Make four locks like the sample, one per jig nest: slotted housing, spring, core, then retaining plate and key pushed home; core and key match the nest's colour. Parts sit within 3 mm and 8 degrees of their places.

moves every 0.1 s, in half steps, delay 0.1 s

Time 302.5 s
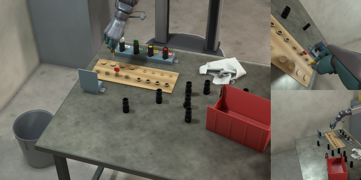C541 R473772632475596508468500405000t517545622i516560622m506537582r492528565l483531557e502719679

R598486543502502498500
R596486543502502498500
R594486541
R590490541502502500500m500499496
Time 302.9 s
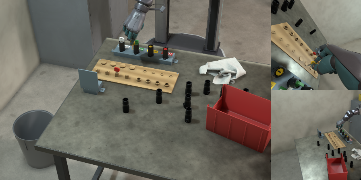C541 R494769642475596509466500406000t516545622i516560622m506537581r492529564l483531557e521716689

R582500536
R553518523500502498500
R525528511m501499496
R506522502
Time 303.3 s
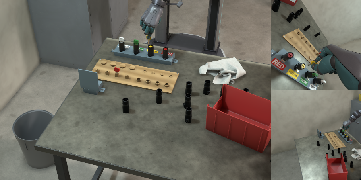C541 R508771648475596509464499407000t516545622i516560622m506537579r492529564l483531557e532718695

hold
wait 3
R500500500
R498500500t501520490m500499497
hold
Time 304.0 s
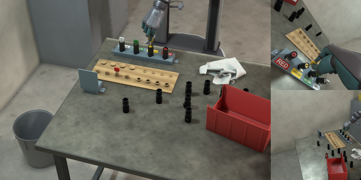C541 R509772649476597509465500406000t516545622i516560622m507537577r492529564l483531557e532718695

hold
R498500498
R498502498500498500500
R498502500498496500500
R498504500
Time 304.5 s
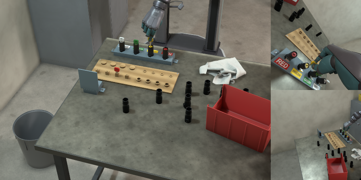C541 R509772648475597508466499406000t516545622i516560622m506536575r492529564l483531557e532719695

R498506500
R498510500
R498510500
R498500498m500498498
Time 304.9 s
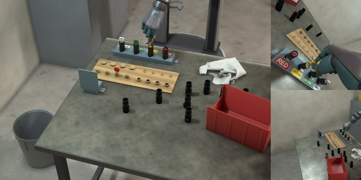C541 R509774649475597508466499406000t516545622i516560622m506536575r492529564l483531557e531720696

hold
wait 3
Rm501499497
hold
R498498500
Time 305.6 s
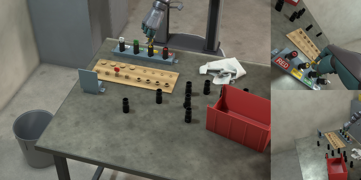C541 R509773648475597508466499406000t516545622i516560622m507535574r492529564l483531557e531719696

R498494500
hold
R500498500
hold
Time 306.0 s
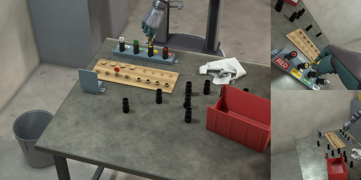C541 R509772648475597508466499406000t516545622i516560622m507535574r492529564l483531557e531719696

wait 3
R500502500
R500504500
R498506500
R498510498
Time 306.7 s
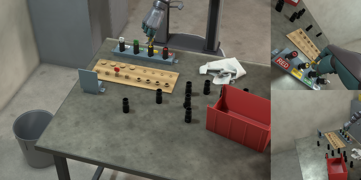C541 R509773649475597508466499406000t516545622i516560622m507535574r492529564l483531557e532719696

R498512498
R498512498
R498510500
R498512500
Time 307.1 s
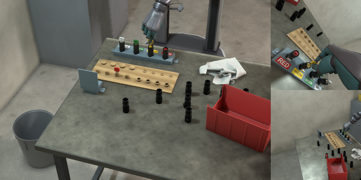C541 R509775649475597508466499406000t516545622i516560622m507535574r492529564l483531557e532721696

R498514500
R498514498
R498514498
R498516500
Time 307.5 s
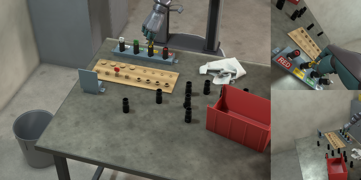C541 R509777648475597508466499406000t515545622i516560622m507535574r492529564l483531557e532723695

R498498500
hold
hold
hold
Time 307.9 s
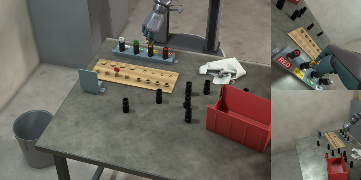C541 R509777648475597508466499406000t515545622i516560622m507535574r492529564l483531557e532723696

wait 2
R498502500
R498506500
R498508498
R500508498
R500510500
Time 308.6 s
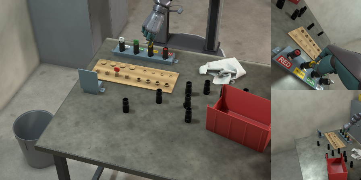C541 R509778648475597508466499406000t515545622i516560622m507535574r492529564l483531557e532724695

R498514500
R498512498
R498508498
Rt503520490i502486496
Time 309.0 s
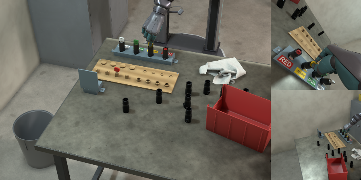C541 R509779649475597508466499406000t515545622i516560622m507535574r492529564l483531557e532725696

hold
hold
hold
hold
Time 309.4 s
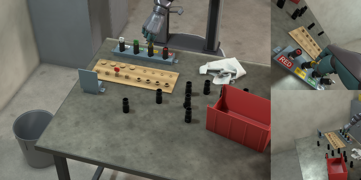C541 R509779649475597508466499406000t515546622i516561622m507535574r492529564l483531557e532725696

hold
R498502498t502512495i502490498m500499499
R498500500t500502499i500498499m500500499r500500499
R498500500t500499500i500501500m501500500r500500501l500500501
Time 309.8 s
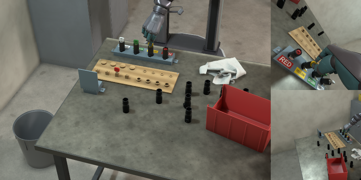C541 R509779649475597508466499406000t516545622i516561622m507535574r492529564l483531557e532724696

Rm501500500r499500500l499500500
Rt500500499i500501500m500500499r500500499l500500499
Rt500500499i500501500m499500500r500500499l501500500
Rt499497500i499504501l501500500
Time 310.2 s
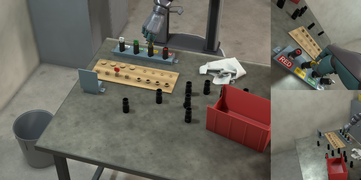C541 R509779649475597508466499406000t516543622i516563622m507535574r492529564l482531556e532724696

Rt499488500i499508501m500501503r500501506l500500502
Rt499485500i499508500m500500507l500500505
Rt500488500i500505500m500500506l500500508
Ri500501500m500500508r499502508l500500510
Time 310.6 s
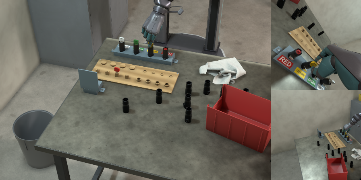C541 R509779649475597508466499406008t515530622i515571623m506536580r492529570l483531561e532724696

R500496498t500501500i500495500m500501507r499502508l499501510
R500478498t500503500
R496458496i500495500
R483456487t500503500
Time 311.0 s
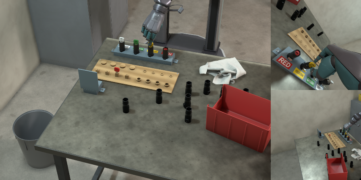C541 R509774648475597508466499406005t515531622i515566623m506536586r491531578l482532570e532720696

R466464470500498500500t501508498i501492499m500499498r500499498l501500499
R448486453t500501500i500499500m500500501r500499500l501501500
R431504439502498500500t500498500m500500501r499500500
R427518434i500502500r500500501
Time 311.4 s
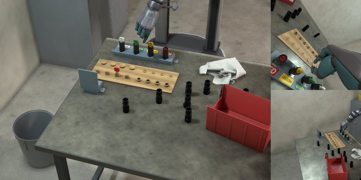C541 R499771639475597508467500405001t515534621i516563622m506536587r491531578l482532570e523717686

R425524434l500500501
R427528436
R429528436500498500500r500500499
R429528436
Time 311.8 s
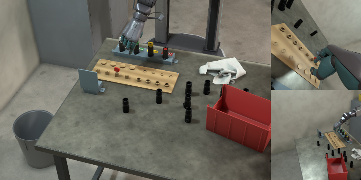C541 R484776625476597509468501405003t515532622i516563622m506536587r491531579l482532570e508722671

R431528437
R445528451498498502500
R462526468
R481516485
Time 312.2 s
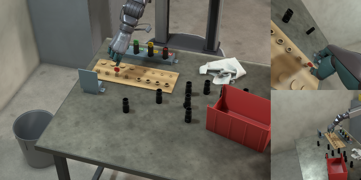C541 R472782614475596509469501405003t515532622i516563622m506536587r491531578l482532570e498727660

R494506494
R500500500500500500500
hold
hold
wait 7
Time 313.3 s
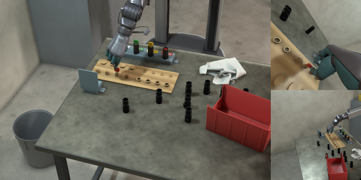C541 R471783613475596509469501405003t515532622i516563622m506536587r491531578l482532570e497728660

R498512500t500501500i499506501
R498522500t500504500i499502500
R500526500
R500522502t500504501i500497500
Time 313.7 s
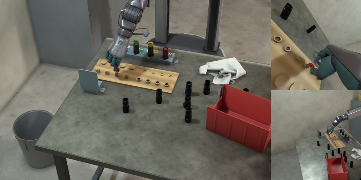C541 R471786614475596509469501405001t515534622i515566622m506536587r491531578l482532570e497731659

R500514502t500504500i500500501
hold
Rt500504500i500498500
Rt500504500i501495499
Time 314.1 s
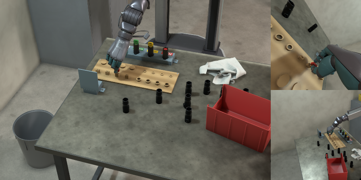C541 R472788614475596509469501405000t515538622i515565623m506536587r491531578l482532570e497733660

hold
Rt500505500
Ri500503501
Ri499504501
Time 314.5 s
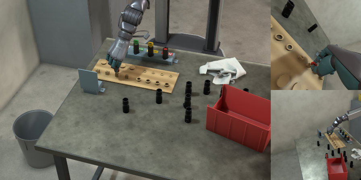C541 R472788614475596509469501405000t516540623i516561622m506537588r491531578l482532570e497733660

Rm500499499
Ri500498500
Ri500496499
Ri501495499
hold
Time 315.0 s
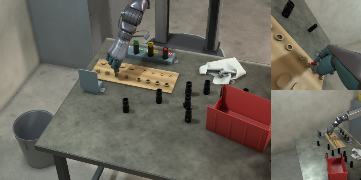C541 R472788614475596509469501405000t516540623i516561622m506537588r491531578l482532570e497733660

Ri499503501
hold
hold
Ri500498500
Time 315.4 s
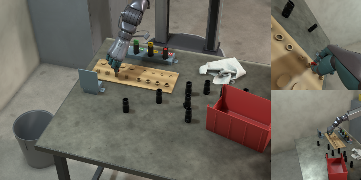C541 R472788614475596509469501405000t516540623i516564622m506537588r491531578l482532570e497733660

Ri501496499
Ri501495499
hold
Ri499504501
Rt500507497
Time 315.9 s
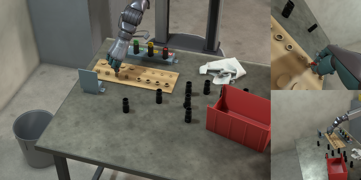C541 R472788614475596509469501405000t516540623i516559622m506537588r491531578l482532570e497733660

Rt501514494i501497499m500498496r500499496l501500498
Rt501521490i502485496l502499496
Rt501521491i502485496m500498496r500499496
Rm500498496r500499496l502499496
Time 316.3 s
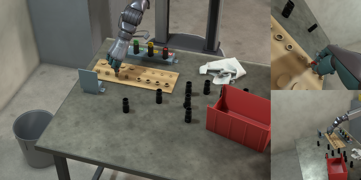C541 R472788614475596509469501405000t516544622i516560622m506537586r492531576l483531567e497733660

R498488498m500498496r500499496l501499496
R498474498t501520491i502486496m500498496r500499496l501499496
R498456500m501498496r500499496l501499496
R500440500m501498496r500499496l501500497
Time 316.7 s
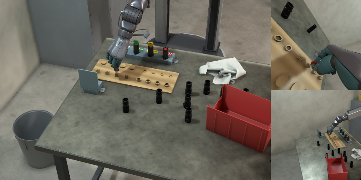C541 R471784614475596509469501405000t516545622i516561622m506537585r492529572l483530562e497728660

R516448509t501518492r500499496l501500497
R539472520m500498496r500499496
R562486533500502500500
R578486542t501519491m500498496r500500496l500501499
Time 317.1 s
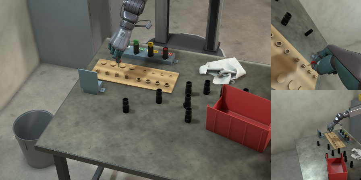C541 R477775617475596508469500405000t516545622i516560622m506538584r492528568l484530559e504722664

R586484546500502500500
R588484546
R588486546502504498500m501498496r500500497l500501500
R589486548
